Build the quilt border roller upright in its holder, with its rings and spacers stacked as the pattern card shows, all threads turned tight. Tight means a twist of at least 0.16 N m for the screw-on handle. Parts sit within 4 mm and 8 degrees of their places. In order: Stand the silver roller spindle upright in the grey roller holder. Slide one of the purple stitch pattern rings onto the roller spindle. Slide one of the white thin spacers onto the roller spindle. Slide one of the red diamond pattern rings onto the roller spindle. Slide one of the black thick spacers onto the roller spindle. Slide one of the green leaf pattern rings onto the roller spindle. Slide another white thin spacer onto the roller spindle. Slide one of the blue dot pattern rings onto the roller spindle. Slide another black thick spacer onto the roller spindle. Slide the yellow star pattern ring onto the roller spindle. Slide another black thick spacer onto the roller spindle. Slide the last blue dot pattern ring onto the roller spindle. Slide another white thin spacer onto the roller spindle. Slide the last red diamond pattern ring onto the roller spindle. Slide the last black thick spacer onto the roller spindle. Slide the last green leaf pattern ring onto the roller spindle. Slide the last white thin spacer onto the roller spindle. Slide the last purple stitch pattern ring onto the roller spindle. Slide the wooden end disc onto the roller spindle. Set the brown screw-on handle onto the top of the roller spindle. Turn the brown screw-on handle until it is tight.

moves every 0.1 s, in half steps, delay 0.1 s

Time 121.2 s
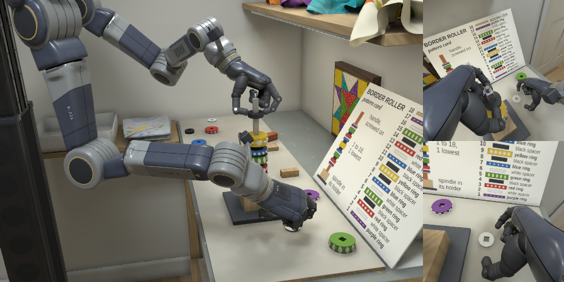C521 R533626451506588546599500487039t515510615i515583616m506544574r490540566l479539560e431589454 L520580480498588453400500506019t517477607i517431608m506455562r490458556l478458551e461564571

L498542502
L498526502
L496514502
hold
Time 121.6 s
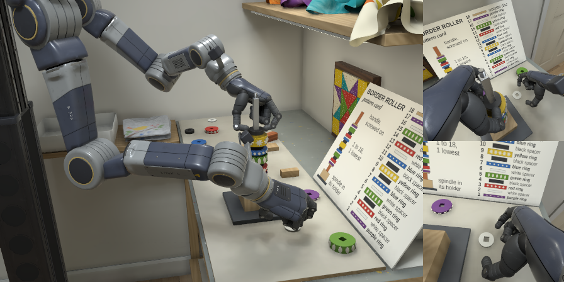C521 R533626451506588546599500487039t515510615i515583616m506544574r490540566l479539560e431589454 L520587480498588453400501506019t517477607i517431608m506455562r490458556l478458551e458567571

hold
hold
Lt500498499i500504498
Lt500500499i500501500
Lt500502500i500498500
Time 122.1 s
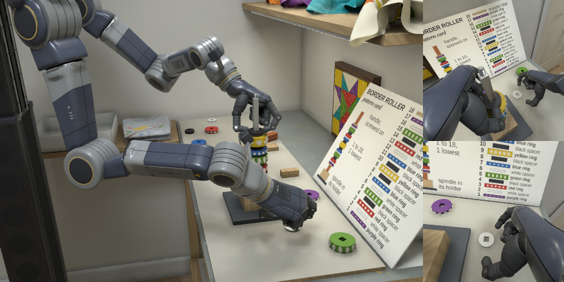C521 R533626451506588546599500487039t515510615i515583616m506544574r490540566l479539560e431589454 L520587480498588453400501506019t517477607i517431608m506455562r490458556l478458551e458567572

Lt500503500i500497500
Lt500504501i500496500
Lt499507502i499492500m500501503r500501502l500501502
Lt498510508i498489508m500501506r501503503l500502504
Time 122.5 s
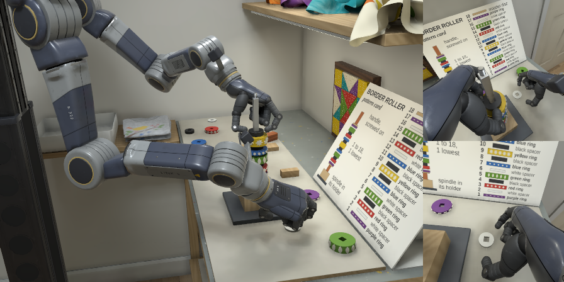C521 R533626451506588546599500487039t515510615i515583616m506544574r490540566l479539560e431589454 L520587480498588453400501506027t517482608i517425608m506455563r490458556l478459552e458567571

Lr500501506l500501503
Lm500500506r500501504l501502503
Lt499501501i500499501m500500506r500500503l501502503
Lr500500502l501501503
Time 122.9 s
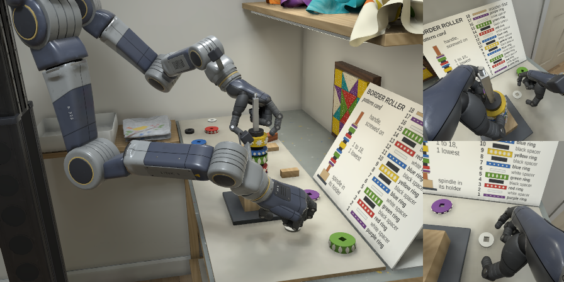C521 R533626451506588546599500487039t515510615i515583616m506544574r490540566l479539560e431589454 L520587480498588453400501506039t515490615i515416616m506456571r490460562l478461556e458567571

L498496500t501500500r500500502
L498494510t501500500m500500501r500500502
L499492526r500500502l500500501
L498490548r500500502l500500501
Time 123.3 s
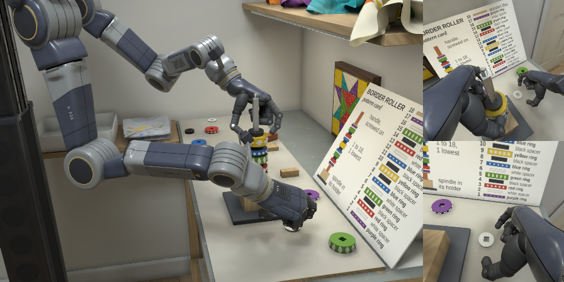C521 R533626451506588547599500487039t515510615i515583616m506544574r490540566l479539560e431589454 L520586482498588453400501506039t515490615i515416616m506456574r490460565l479461558e458567573

L495490570e480512547
L486500585e465520556
L472520591500504500500e443534557
L464532592e424542552
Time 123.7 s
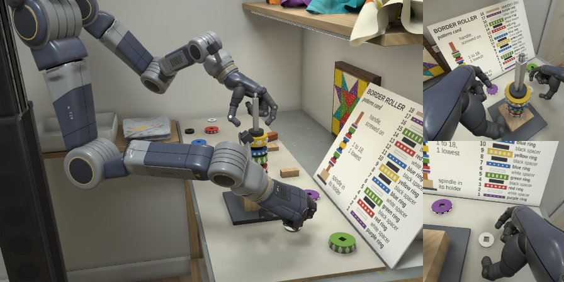C521 R533626452506588547599500487039t515510615i515583616m506544574r490540566l479539560e431589454 L519586497498588453400501506039t515490615i515416616m506456574r490460566l478461559e453570581

L460534592500504502500
L460534592500504502500
L462534592500506500500
L462534592e409530514
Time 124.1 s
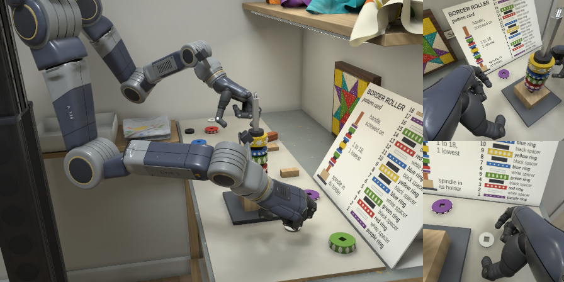C521 R533626452506588547599500487039t515510615i515583616m506544574r490540566l479539560e431589454 L511594517496588453400501509039t515490615i515416616m506456574r490460566l478461559e434580590

L462534594502504502500e412524502
L462536594502506502500e415522486
L462536592e423520472
L462534592500504500500
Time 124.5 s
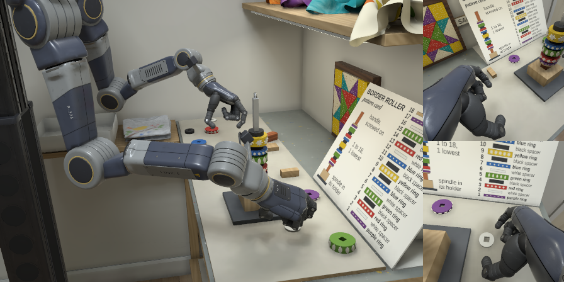C521 R533626452506588546599500487039t515510615i515583616m506544574r490540566l479539560e431589454 L502602539495588453401501512039t515490615i515416616m506456574r490460566l478461559e409587588

L460536592500506502500
L460536592502506502500
L462536592502506502500
L462536594
